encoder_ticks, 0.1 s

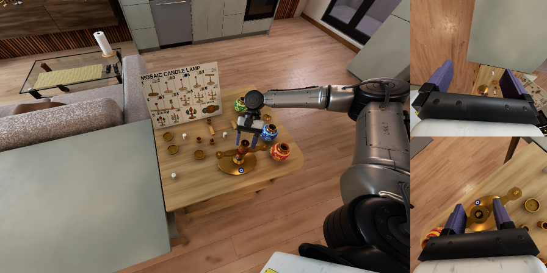R joints 78 80 -102 106 127 -80 69, 342 -383 199, -41 58 -71, 82 58 0, 54. L joints 116 64 -96 118 108 -100 124, 420 310 445, 0 0 -100, 93 -36 0, 94. Torso joints 394. Base. Camera 212 -46 750, 40 -36 -84, -66 -75 0
2940,2955,888,3253,3490,1141,2838,54,3369,2775,953,3396,3281,916,3462,94,394,0,0,2048

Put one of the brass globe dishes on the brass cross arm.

2943,2956,891,3246,3492,1131,2836,54,3369,2774,953,3396,3281,916,3462,94,394,0,0,2048
